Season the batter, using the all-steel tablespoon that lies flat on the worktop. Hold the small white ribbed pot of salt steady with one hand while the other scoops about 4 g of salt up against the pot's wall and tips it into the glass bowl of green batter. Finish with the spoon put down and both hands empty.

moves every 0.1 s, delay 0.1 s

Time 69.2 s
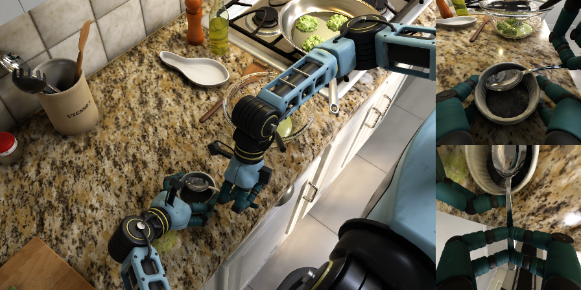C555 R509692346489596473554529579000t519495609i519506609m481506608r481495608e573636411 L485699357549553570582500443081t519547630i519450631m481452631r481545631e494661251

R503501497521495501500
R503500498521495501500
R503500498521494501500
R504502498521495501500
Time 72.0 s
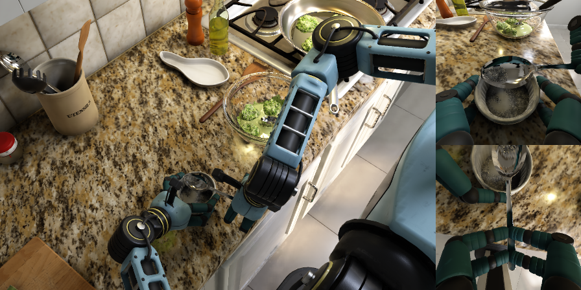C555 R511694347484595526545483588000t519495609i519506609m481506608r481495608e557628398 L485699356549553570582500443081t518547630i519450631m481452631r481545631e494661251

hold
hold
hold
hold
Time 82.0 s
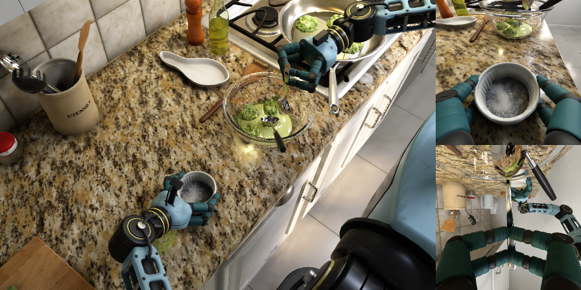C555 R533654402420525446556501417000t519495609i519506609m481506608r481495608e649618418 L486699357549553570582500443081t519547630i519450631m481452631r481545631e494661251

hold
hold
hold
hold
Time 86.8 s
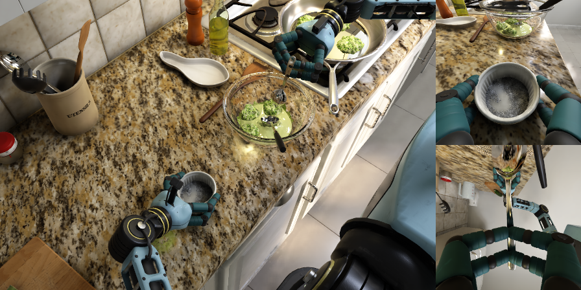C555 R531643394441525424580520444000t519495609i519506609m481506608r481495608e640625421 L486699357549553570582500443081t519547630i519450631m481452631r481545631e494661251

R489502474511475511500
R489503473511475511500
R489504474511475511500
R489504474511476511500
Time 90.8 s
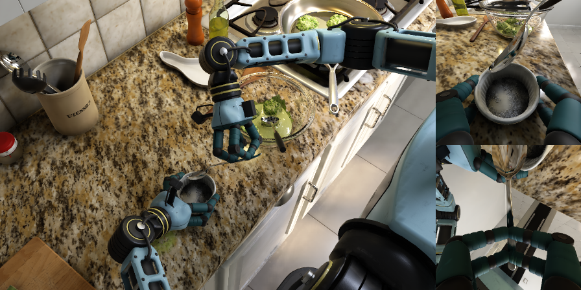C555 R510667356521561424552559562000t519495609i519506609m481506608r481495608e574638410 L485699357549553570582500443081t518547630i519450631m481452631r481545631e494661251

hold
hold
hold
hold
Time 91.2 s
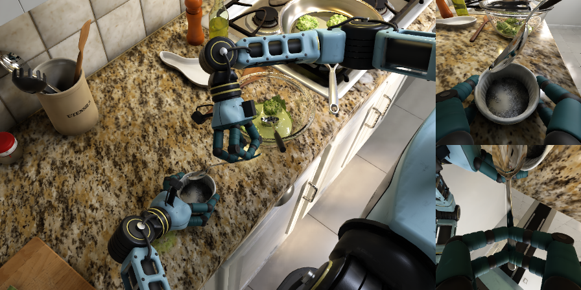C555 R510667356521561424552559562000t519495609i519506609m481506608r481495608e574638410 L485699357549553570582500443081t518547631i519450631m481452631r481545631e494661251

hold
hold
hold
hold
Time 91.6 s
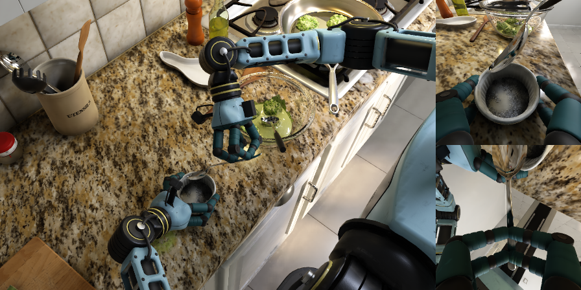C555 R510667356521561424552559562000t519495609i519506609m481506608r481495608e574638410 L485699357549553570582500443081t518547630i519450631m481452631r481545631e494661251

hold
hold
hold
hold
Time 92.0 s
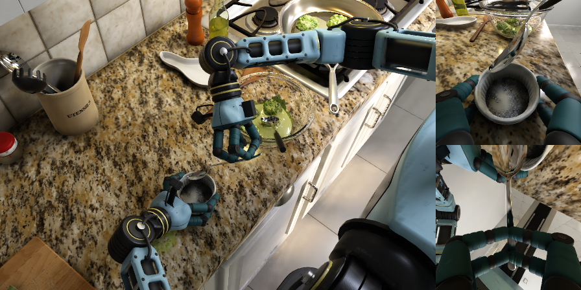C555 R510667356521561424552559562000t519495609i519506609m481506608r481495608e574638410 L485699357549553570582500443081t518547631i519450631m481452631r481545631e494661251

hold
hold
hold
hold
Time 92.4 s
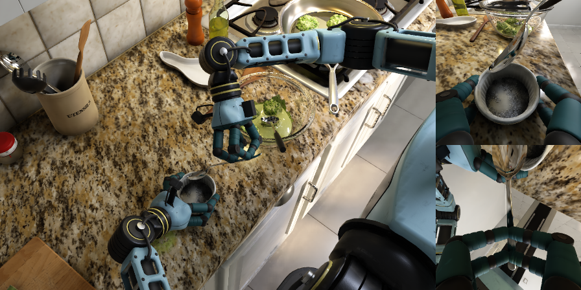C555 R510667356521561424552559562000t519495609i519506609m481506608r481495608e574638410 L485699357549553570582500443081t518547631i519450631m481452631r481545631e494661251

hold
hold
hold
hold
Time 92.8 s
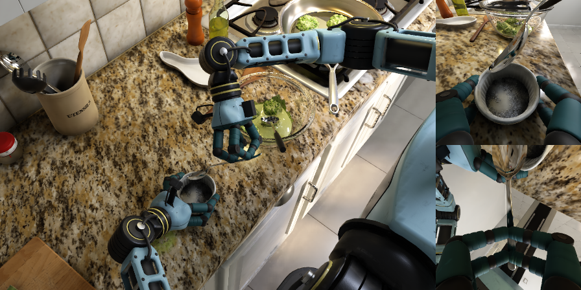C555 R510667356521561424552559562000t519495609i519506609m481506608r481495608e574638410 L485699357549553570582500443081t518547631i519450631m481452631r481545631e494661251

R499504501497499498500
R497509501493498496500
R495513502491496495500
R494515502490496494500
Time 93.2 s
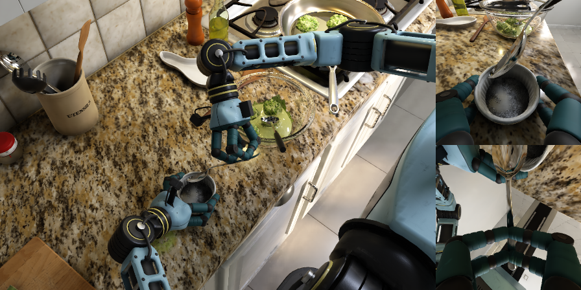C555 R509670357526555420553561559000t519495609i519506609m481506608r481495608e572639408 L485699357549553570582500443081t518547630i519450631m481452631r481545631e494661251

R494515502490496494500
R494516502489496494500
R494516502489496494500
R494516502490496494500
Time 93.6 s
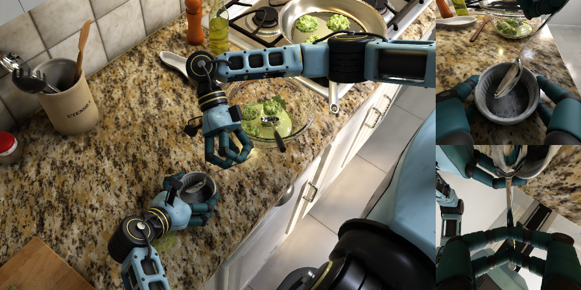C555 R506675358533544416555564554000t519495609i519506609m481506608r481495608e565640400 L485699357549553570582500443081t518547630i519450631m481452631r481545631e494661251

R497516502
R499514500497499498500
R502510500
R502505500500501500500
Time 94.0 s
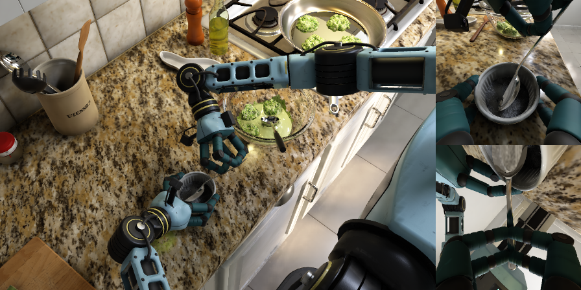C555 R505679358536537414556565551000t519495609i519506609m481506608r481495608e559639393 L485699357548553570582500443081t518547631i519450631m481452631r481545631e494661251

R501503499501507500500
R500501497501513500500
R500500497500516499500
R501499498500516499500
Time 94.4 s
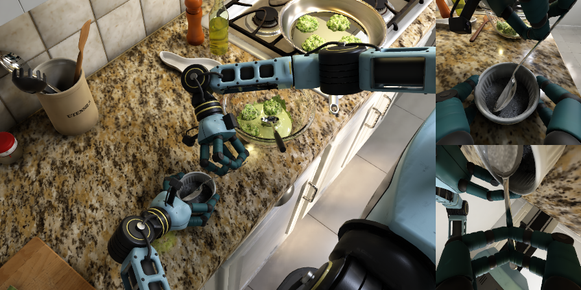C555 R505680357527538411561565546000t519495609i519506609m481507608r481496608e564642398 L485699357549553570582500443081t518547631i519450631m481452631r481545631e494661251

R501499498500516499500
R501499497500516500500
R502499498500518500500
R503499499499520500500
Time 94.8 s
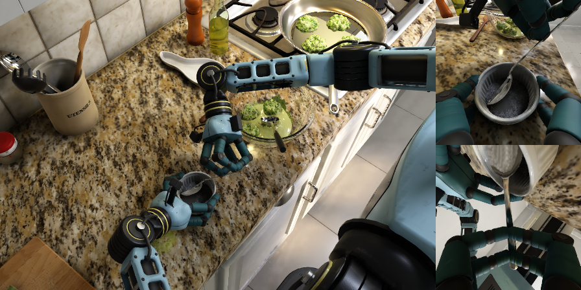C555 R504680356508538408569565533000t519495609i519506609m481506608r481496608e574647404 L485699356549553570582500443081t518547631i519450631m481452631r481545631e494661251

R505499501499519499500
R507499502499516499500
R506499499499515499500
R504500495500515500500
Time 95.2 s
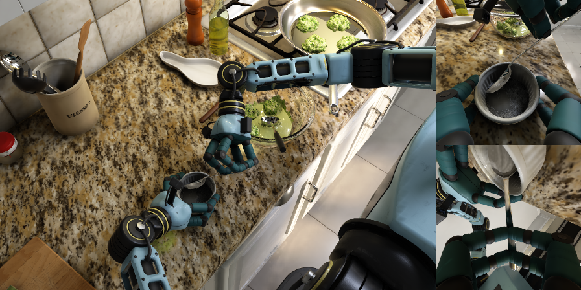C555 R505680356491537408574565519000t519495609i519506609m481506608r481496608e585650408 L485699357549553569582500443081t518547631i519450631m481452631r481545631e494661251

R504502492504512501500
R504503491509507501500i500488490
R504505491513503501500
R504505491514501501500
